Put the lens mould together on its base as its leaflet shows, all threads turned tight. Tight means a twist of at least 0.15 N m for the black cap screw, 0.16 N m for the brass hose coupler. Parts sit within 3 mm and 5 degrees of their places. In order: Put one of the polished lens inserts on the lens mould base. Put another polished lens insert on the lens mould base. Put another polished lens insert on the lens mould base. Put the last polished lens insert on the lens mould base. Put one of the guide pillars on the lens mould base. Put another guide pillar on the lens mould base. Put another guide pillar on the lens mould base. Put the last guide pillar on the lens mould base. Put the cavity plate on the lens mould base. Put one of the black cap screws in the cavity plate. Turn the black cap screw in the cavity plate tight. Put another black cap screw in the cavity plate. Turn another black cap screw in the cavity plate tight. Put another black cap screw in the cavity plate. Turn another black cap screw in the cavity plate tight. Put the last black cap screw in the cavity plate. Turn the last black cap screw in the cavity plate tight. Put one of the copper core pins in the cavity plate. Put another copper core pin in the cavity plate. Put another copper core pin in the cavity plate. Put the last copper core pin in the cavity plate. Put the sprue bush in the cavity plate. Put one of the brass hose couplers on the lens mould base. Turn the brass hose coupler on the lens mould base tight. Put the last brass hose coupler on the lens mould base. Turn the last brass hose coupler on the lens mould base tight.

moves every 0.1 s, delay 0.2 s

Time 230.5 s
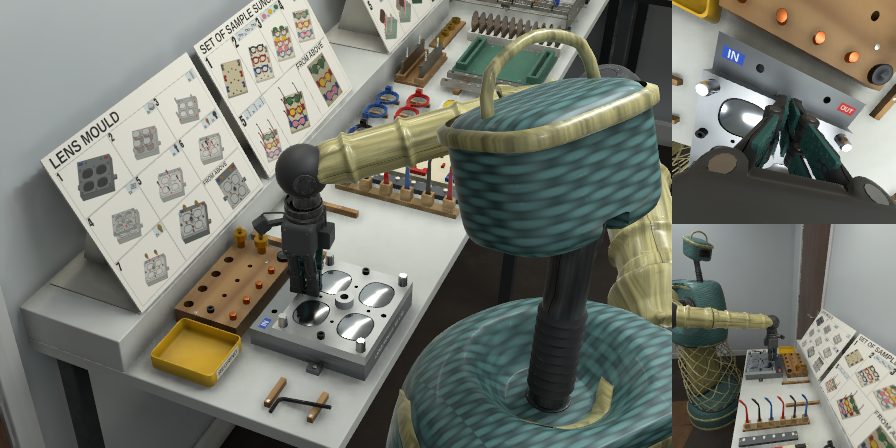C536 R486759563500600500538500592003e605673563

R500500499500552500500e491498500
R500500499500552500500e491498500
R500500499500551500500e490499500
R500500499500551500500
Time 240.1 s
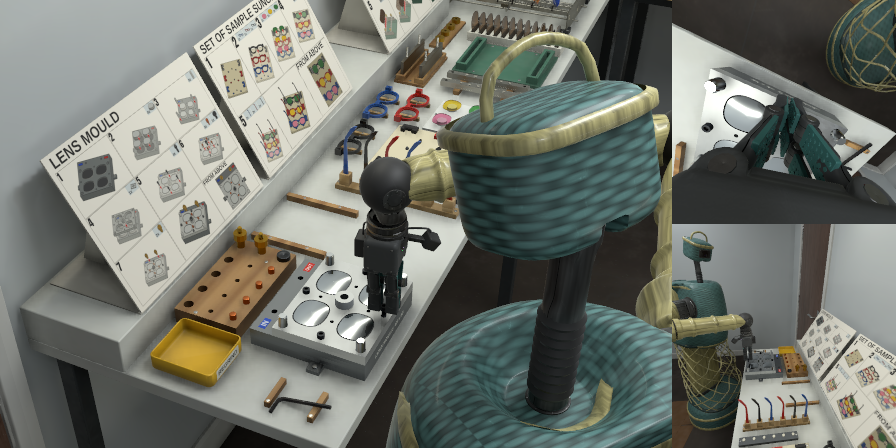C536 R519757547500600500471500404003e640687559

hold
hold
hold
R500502499500504500500
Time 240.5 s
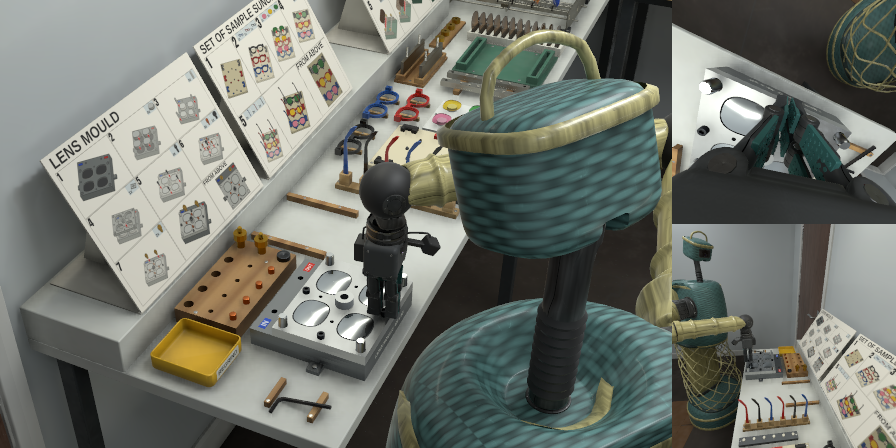C536 R519758547500600500471500404003e640689560

R500502499500522500500
R500502499500541500500e493502502
R500502499500550500500e494503502
R500502499500552500500e494503502
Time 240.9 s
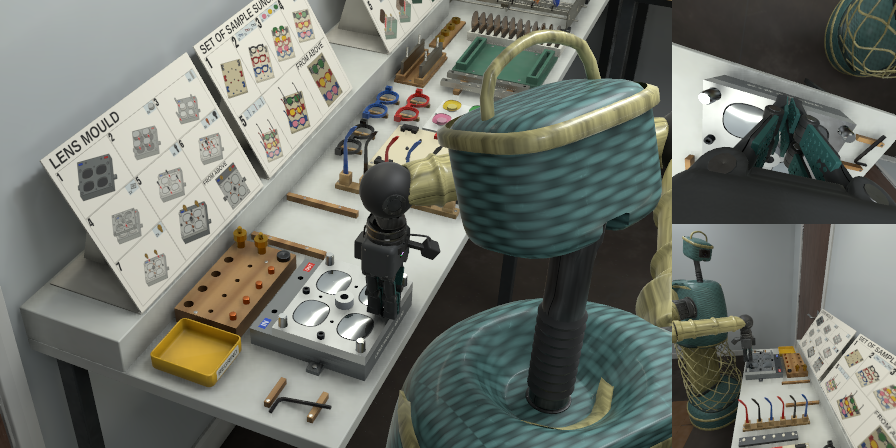C536 R519758547500600500451500413003e640688560

R500502499500552500500e493502502
R500502499500553500500e494503502
R500502499500553500500e494503502
R500502499500552500500e494502502
